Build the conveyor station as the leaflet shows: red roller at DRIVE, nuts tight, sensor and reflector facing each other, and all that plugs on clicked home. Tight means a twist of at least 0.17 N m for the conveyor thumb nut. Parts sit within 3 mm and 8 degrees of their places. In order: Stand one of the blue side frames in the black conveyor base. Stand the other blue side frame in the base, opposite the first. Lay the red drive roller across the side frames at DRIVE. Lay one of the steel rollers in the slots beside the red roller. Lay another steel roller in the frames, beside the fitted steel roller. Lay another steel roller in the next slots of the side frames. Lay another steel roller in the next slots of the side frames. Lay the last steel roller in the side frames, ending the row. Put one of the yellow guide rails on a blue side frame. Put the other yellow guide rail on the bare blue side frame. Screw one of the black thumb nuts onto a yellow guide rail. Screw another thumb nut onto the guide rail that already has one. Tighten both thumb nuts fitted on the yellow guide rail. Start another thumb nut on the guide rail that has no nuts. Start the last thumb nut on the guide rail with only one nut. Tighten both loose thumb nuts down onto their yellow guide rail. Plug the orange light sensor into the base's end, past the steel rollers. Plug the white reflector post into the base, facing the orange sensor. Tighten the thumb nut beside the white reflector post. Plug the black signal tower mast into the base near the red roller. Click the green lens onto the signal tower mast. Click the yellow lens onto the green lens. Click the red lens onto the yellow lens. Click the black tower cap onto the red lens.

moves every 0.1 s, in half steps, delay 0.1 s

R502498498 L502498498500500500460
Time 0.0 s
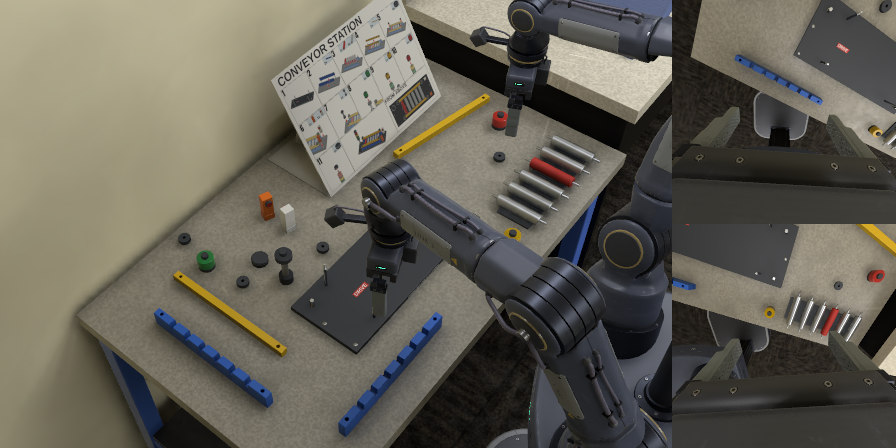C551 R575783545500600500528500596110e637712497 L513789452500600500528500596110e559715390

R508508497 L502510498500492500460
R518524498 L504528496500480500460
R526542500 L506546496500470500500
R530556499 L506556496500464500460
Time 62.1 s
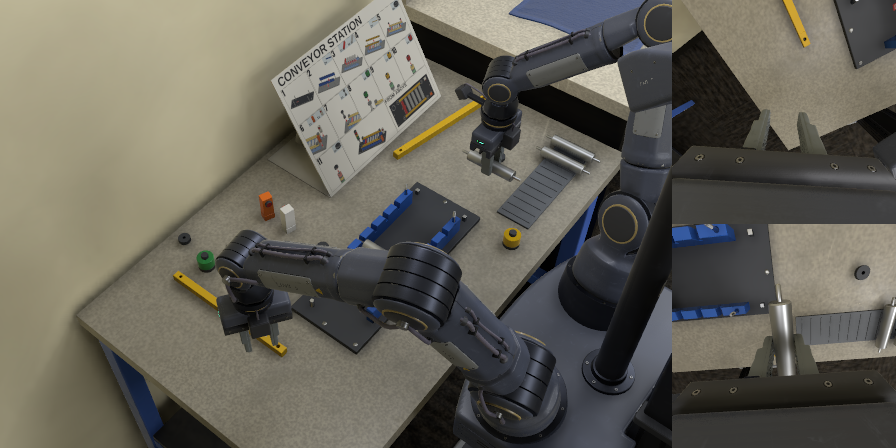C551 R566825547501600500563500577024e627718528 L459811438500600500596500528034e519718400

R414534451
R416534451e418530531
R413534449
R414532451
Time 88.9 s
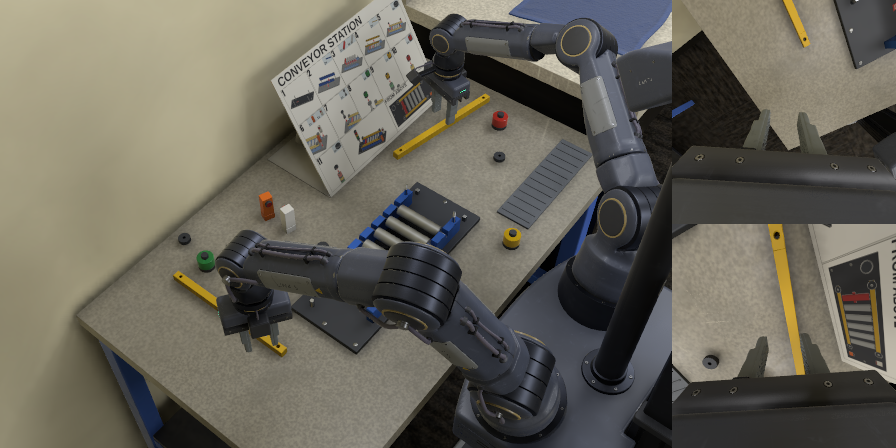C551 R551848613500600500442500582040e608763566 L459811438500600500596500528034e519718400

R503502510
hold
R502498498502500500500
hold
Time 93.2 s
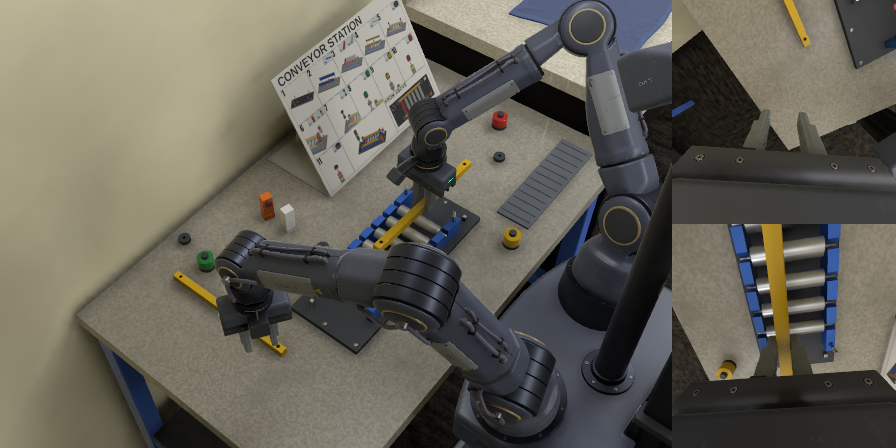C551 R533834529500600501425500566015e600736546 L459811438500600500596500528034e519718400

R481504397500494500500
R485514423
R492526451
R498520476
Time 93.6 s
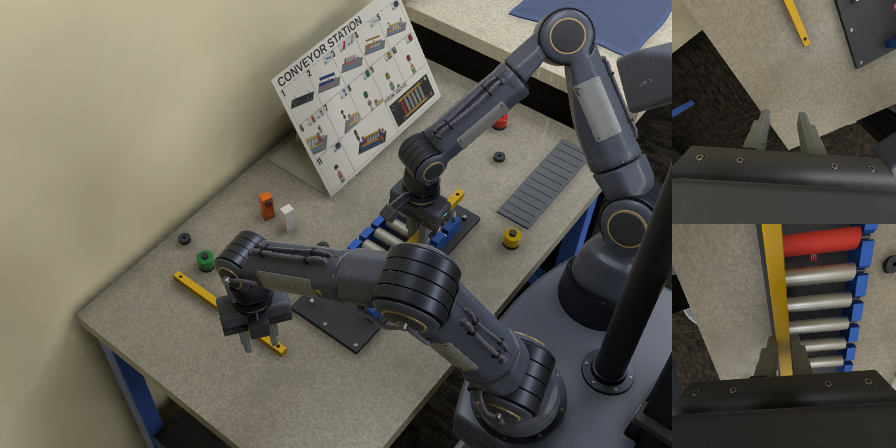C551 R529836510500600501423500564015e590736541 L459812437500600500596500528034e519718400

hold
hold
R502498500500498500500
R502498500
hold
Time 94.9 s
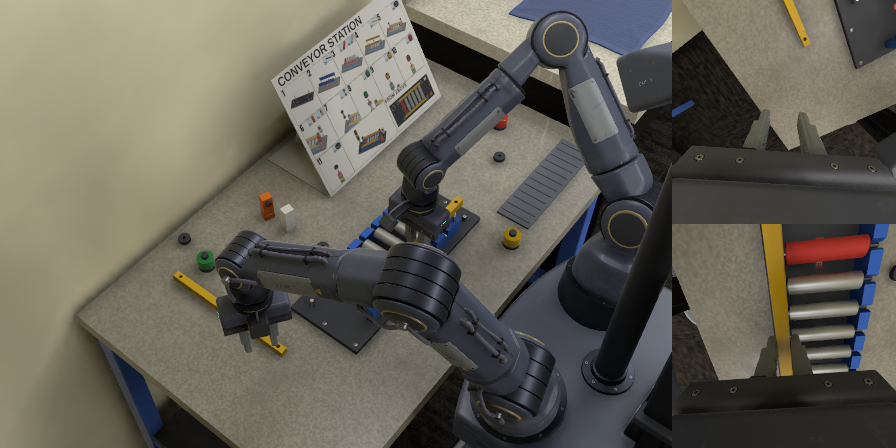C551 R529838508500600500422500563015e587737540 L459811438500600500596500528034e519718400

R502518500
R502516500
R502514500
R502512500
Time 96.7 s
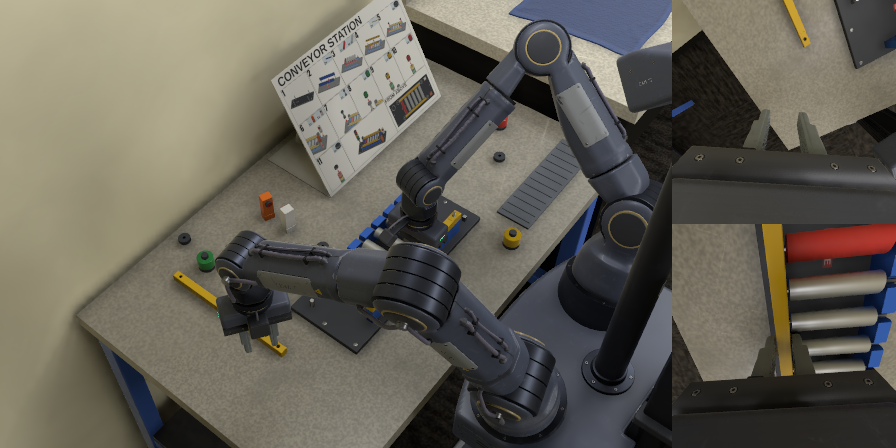C551 R529849508500600500422500563026e581742541 L459812438500600500596500528034e519718400

hold
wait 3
R502460504 L492510521500492500500
R507424509500498500500e545470504 L480524546500484500506
R525418536500490500500 L471540565500478500500
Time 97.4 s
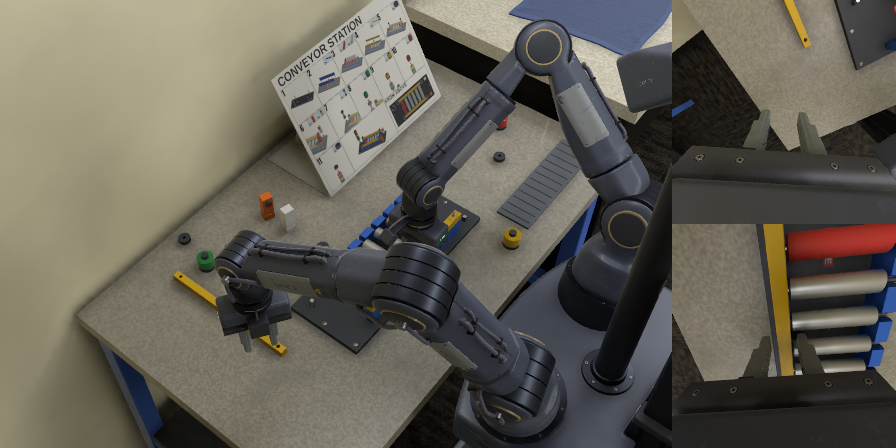C551 R529846509500600500422500563032e583740541 L458812439500600500595500530034e518719401

R546434564500484500500 L466550571500474502500
R557444581500480500500 L466554575500474502500
R560450587500478500500 L466554575500474502500
R560452587500478500500 L464554573500474500500
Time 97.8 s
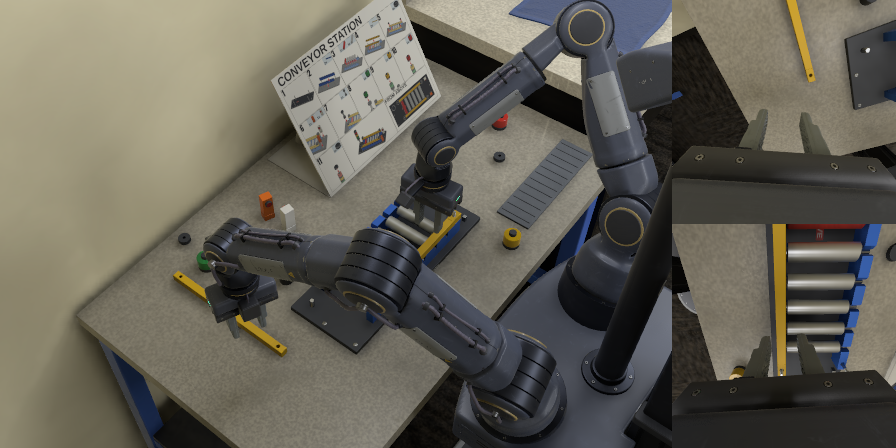C551 R537831520500600500416500555032e601733544 L451823454500600500588500547040e506726413

R560452587500480500500 L464556575502472500500
R559452585500480500500 L464556575502472502500
R560450587500478498500e575488490 L464558575500474502500
R557452585500478498500 L464556571500474502500
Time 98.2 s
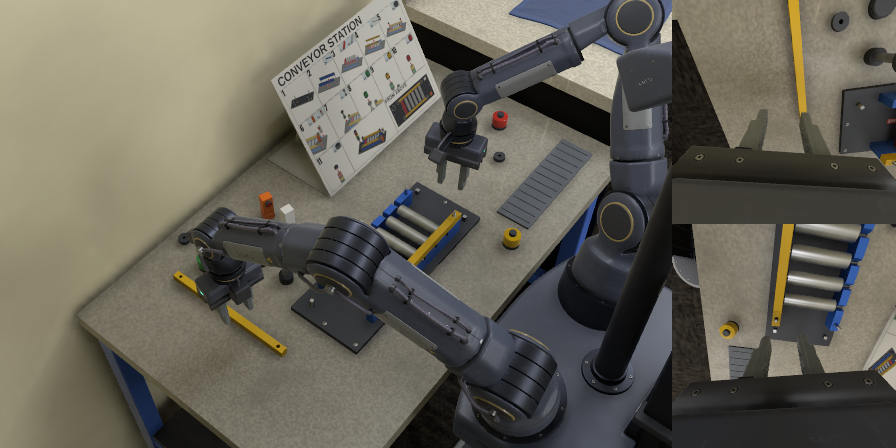C551 R549821539499600500409499542032e620728542 L443835470500600500577500563040e497737427

R555456582500480500500 L468552567500476502500
R548466568500484500500 L473546556502480502500
R536480551500488500500 L481538540502486500500
R520492526 L490522519502492500500
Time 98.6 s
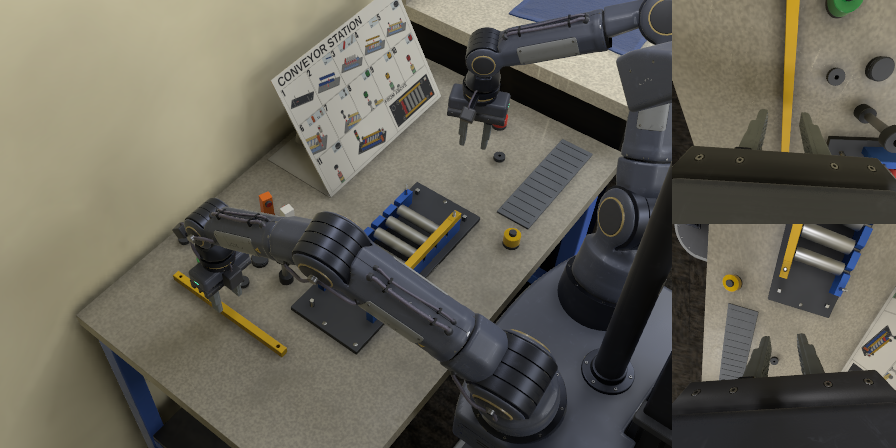C551 R560812556500600500404500528032e632725539 L436846484500600500565500576040e491751440

hold
R502498498
L502498498500500502500
hold
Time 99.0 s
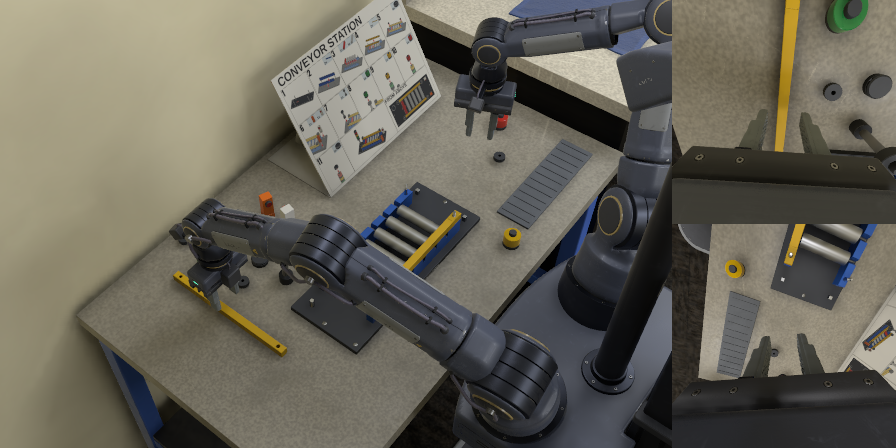C551 R563811559500600500403500526032e633725538 L435849487500600500563500578040e490755443

R502498498500498500500
R502498498
hold
hold
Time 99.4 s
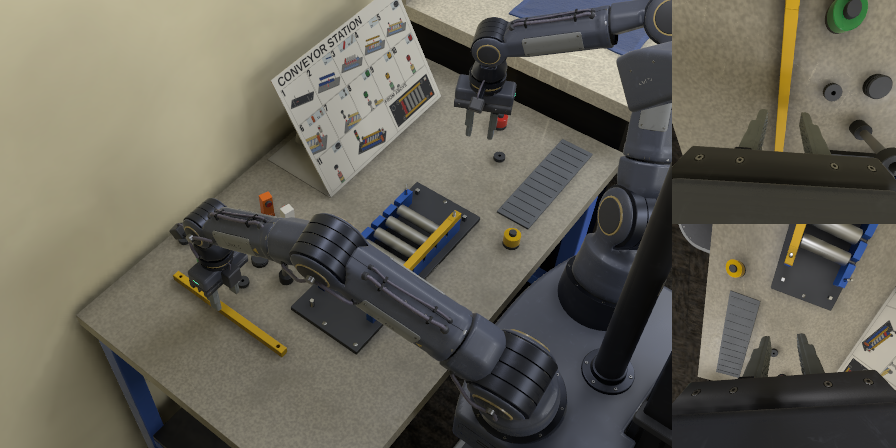C551 R563811559500600500403500525032e633725538 L435849487500600500563500578040e490755443

hold
R500500498
R500500496
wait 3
L500536498
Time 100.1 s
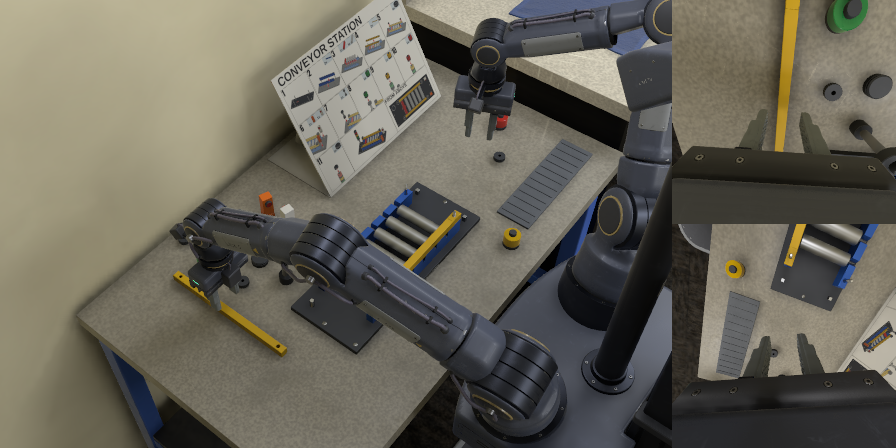C551 R562811559500600500403500525032e633725538 L435849487500600500563500578040e490755443

L500568496
L502566496
L502538498
L502514498500500500500
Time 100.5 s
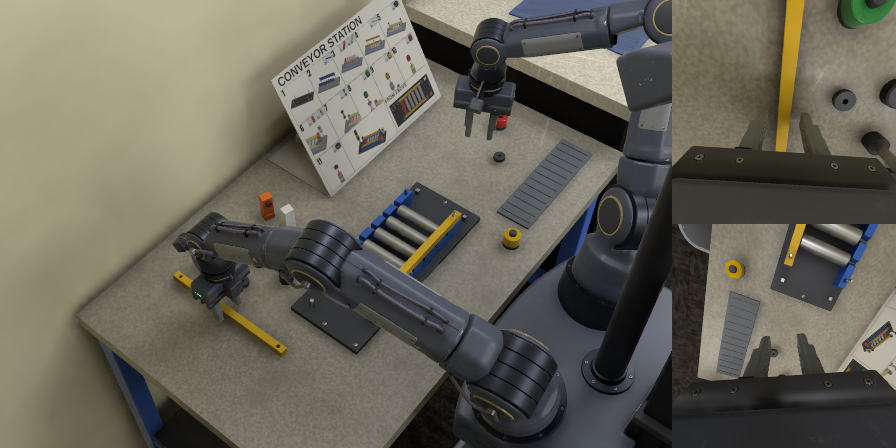C551 R562811559500600500403500525032e633725538 L435859486500600500563500578040e488761444

hold
hold
L500498500500500500460
hold
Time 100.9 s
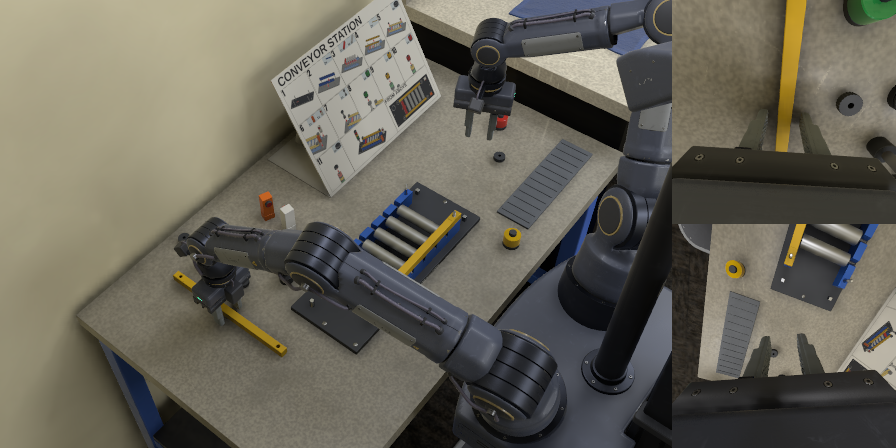C551 R562811559500600500403500525032e633725538 L435862486500600500563500578040e487762444

hold
hold
hold
hold
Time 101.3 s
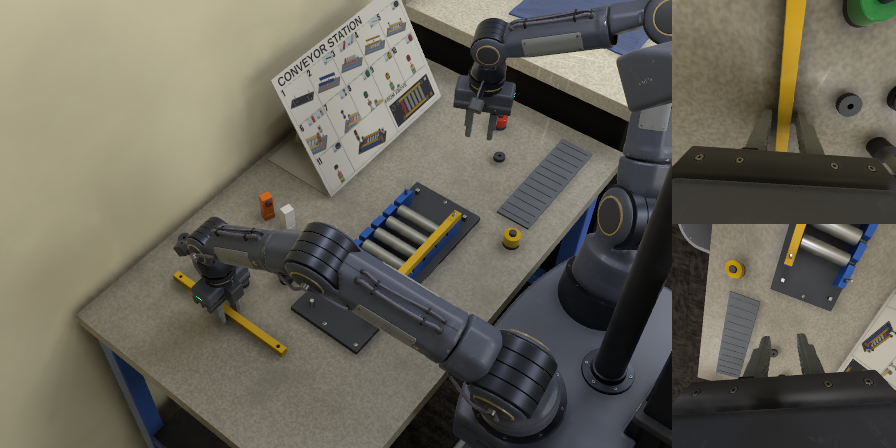C551 R562811559500600500403500525032e633725538 L434862486500600500563500578023e487762445

hold
hold
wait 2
L502460498
L502420498
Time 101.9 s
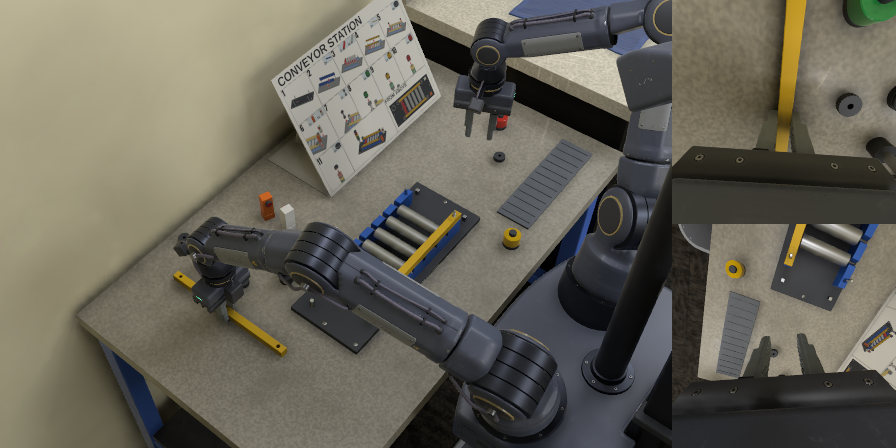C551 R562811559500600500403500525032e633725538 L435861486500600500563500578015e487762445

L502392500
L504390500
L508396503500508500500
L517410509500518500500
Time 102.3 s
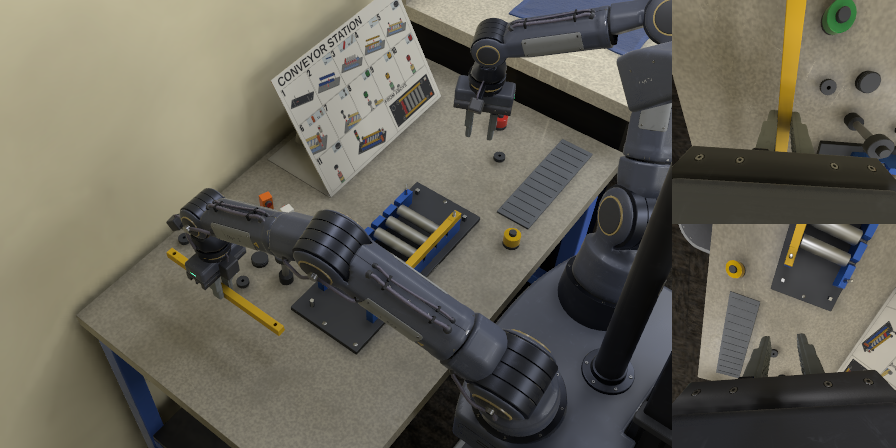C551 R562811559500600500403500525032e633725538 L435839486500600500563500578015e491752442

L534436517500528500500e517468489
L551460528500536500500
L561484533500540500500
L563496535500540500500
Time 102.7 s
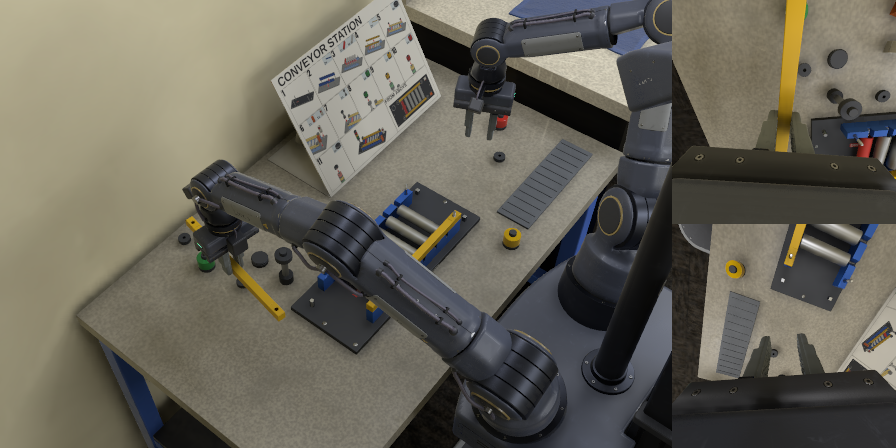C551 R562811559500600500403500525032e633725538 L443828491500600500579500562015e496744439

L563504535500538498500
L563504535500538500500
L565504537500538500500
L563504535500538500500
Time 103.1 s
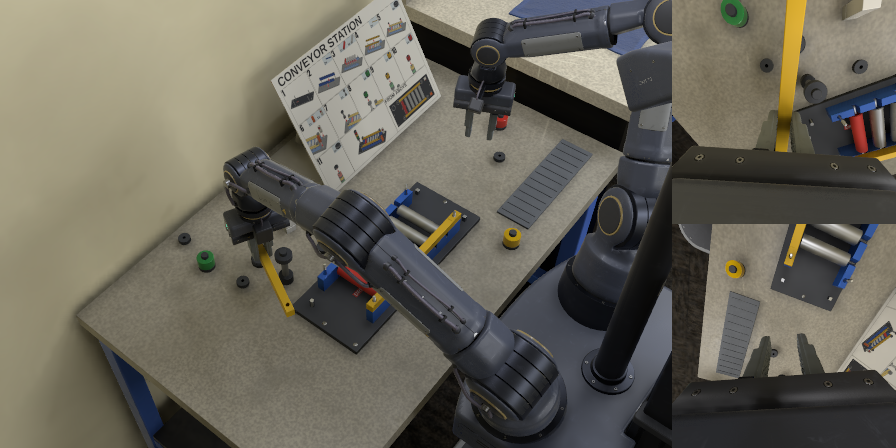C551 R562811559500600500403500525032e633725538 L456829499500600500593500537015e500740441

L563506535500538500500
L563506535500538498500
L565504537500538498500
L563504537500538500500
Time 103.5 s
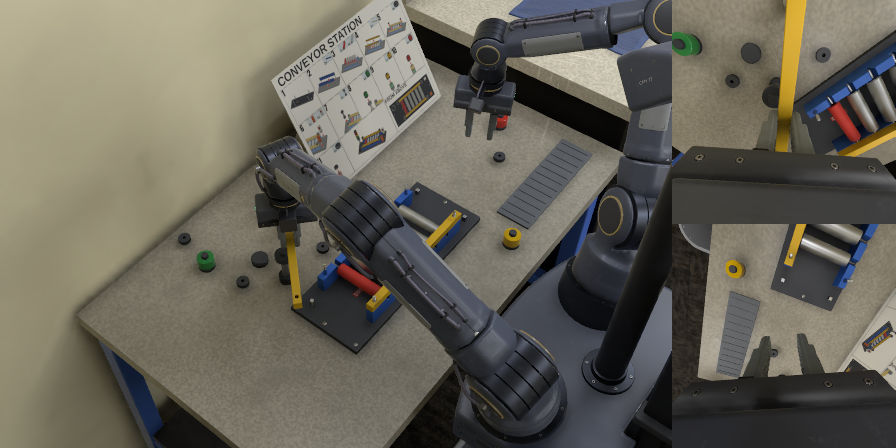C551 R562811559500600500403500525032e633725538 L469830507500600500600500510015e503738444

L563504535500538500500
L563504535500538500500
L563504535502538500500
L563504535502538500500
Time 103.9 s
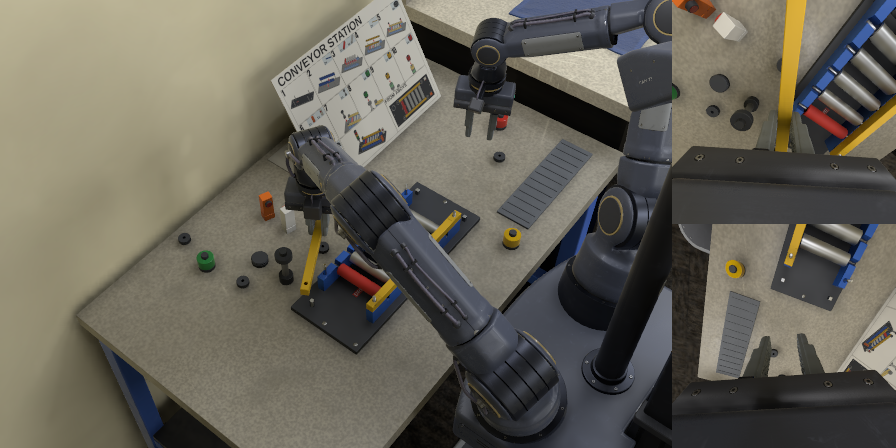C551 R562811559500600500403500525032e633725538 L482831515500600499598500482015e506738448

L563506533500538500500
L563506535500538500500
L561506535500538500500
L561508535500538500500
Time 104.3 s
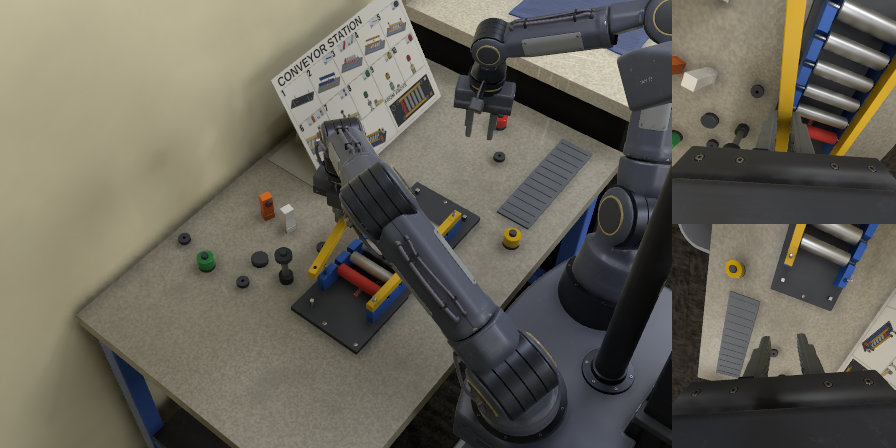C551 R562811559500600500403500525032e633725538 L495833522500600500589500455015e509739453

L548518526500530500500
L536528517502522500500
L519522508502512500500
hold
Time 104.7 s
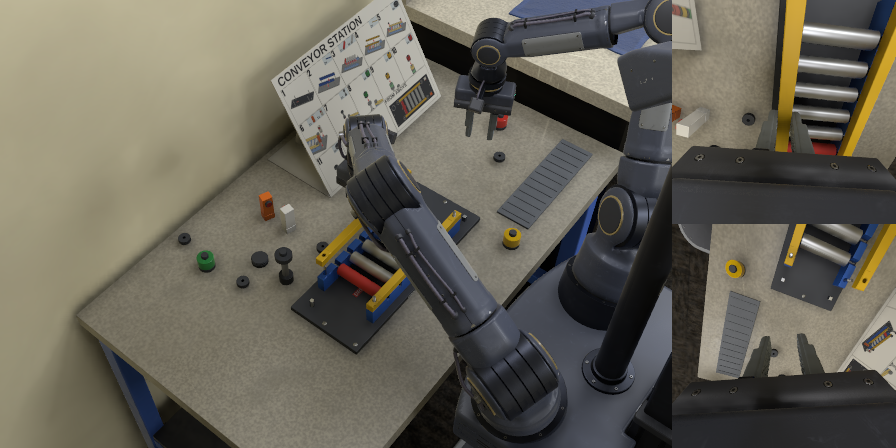C551 R562811559500600500403500525032e633725538 L505838528500600500578500438015e511741458

L500498498
L500498496500500500500
hold
L500506498
L498514498
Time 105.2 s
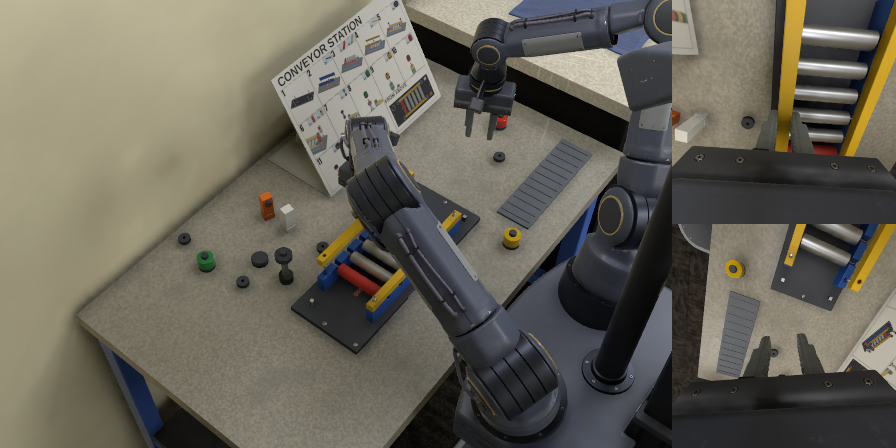C551 R562811559500600500403500525032e633725538 L505838528500600500578500437015e511742459

L498516496
L500516496
L502514498
L502512498
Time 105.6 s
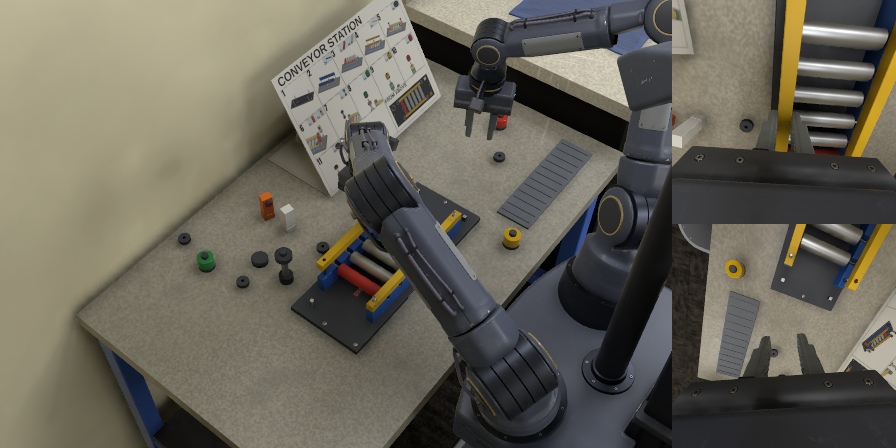C551 R562811559500600500403500525032e633725538 L505842528500600500578500437015e510743460

L500506498
hold
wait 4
L500496496
hold
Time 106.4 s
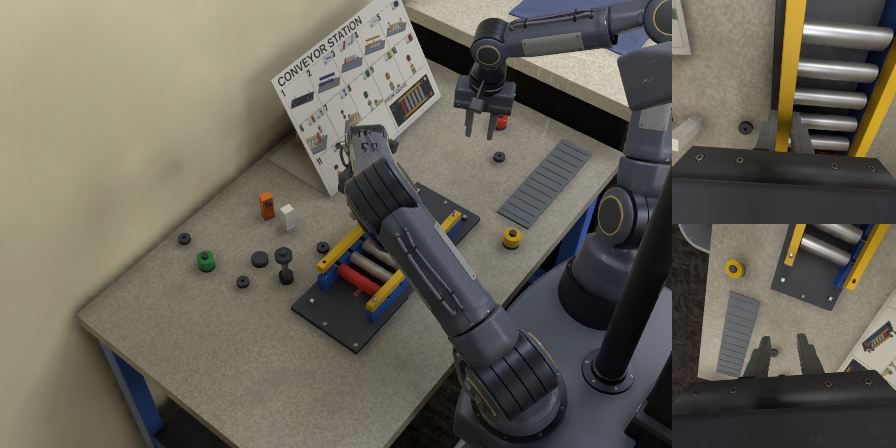C551 R562811559500600500403500525032e633725538 L505843528500600500578500437015e510744461

hold
hold
L502514498
L502526496
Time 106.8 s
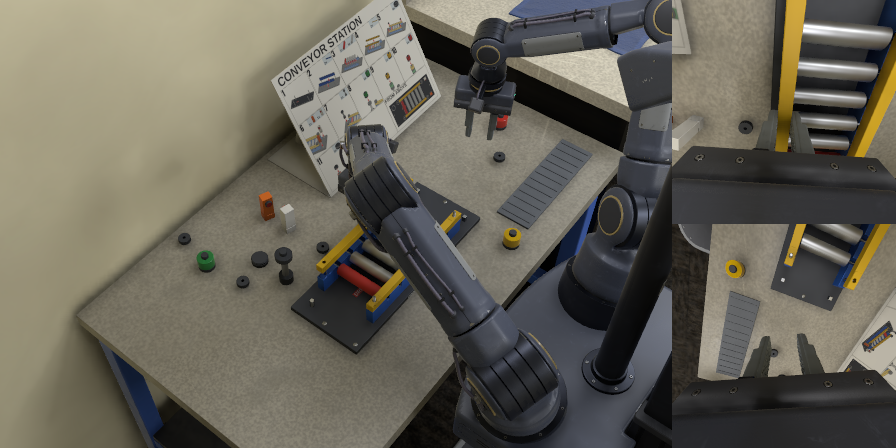C551 R562811559500600500403500525032e633725538 L505843528500600500578500437015e510744461

L500526496
L500518498
L500510498
hold
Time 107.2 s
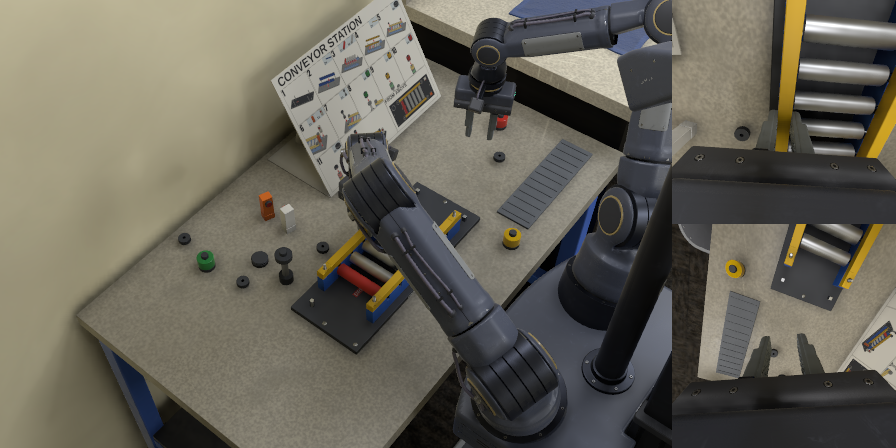C551 R562811559500600500403500525032e633725538 L505849528500600500578500437015e509747462

hold
R500498498 L500500498500500500517
hold
hold
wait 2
